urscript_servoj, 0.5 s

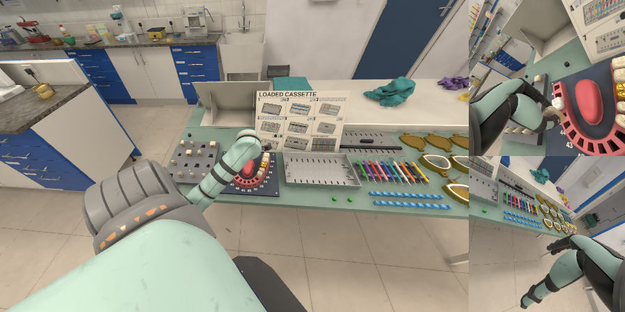R joints 36 -13 18 131 59 -164 57, 439 -224 1041, 0 0 -100, 100 0 0, 81, tips 13 -10 103, 18 89 104, 3 90 105. L joints 6 20 9 124 49 -155 130, 353 426 907, 1 0 -100, -18 -98 0, 8, tips 13 -24 104, 13 -52 106, 5 -37 53. Torso joints 300. Base. Head 52 45. Camera 78 66 1429, 39 55 -74, 78 -62 -5
servoj([0.6235, -0.2194, 0.3176, 2.2800, 1.0283, -2.8693, 0.9870]) # right
rq_move(0) # right
set_thumb([0.013, -0.010, 0.103]) # right
set_index([0.018, 0.089, 0.104]) # right
set_middle([0.003, 0.090, 0.105]) # right
servoj([0.1022, 0.3518, 0.1622, 2.1569, 0.8490, -2.6974, 2.2656]) # left
rq_move(229) # left
set_thumb([0.013, -0.024, 0.104]) # left
set_index([0.013, -0.052, 0.106]) # left
set_middle([0.005, -0.037, 0.053]) # left
set_torso([0.300])
set_base([0.000, 0.000, 0.0000])
set_head([0.8992, 0.7839])

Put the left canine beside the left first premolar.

servoj([0.6196, -0.2207, 0.3142, 2.2831, 1.0285, -2.8693, 0.9885]) # right
servoj([0.2973, -0.0017, 0.1536, 1.9562, 0.4162, -2.7365, 2.3539]) # left
rq_move(255) # left
set_thumb([0.014, -0.037, 0.100]) # left
set_index([0.015, -0.040, 0.102]) # left
set_base([0.000, 0.000, -0.0003])
set_head([0.8981, 0.7841])
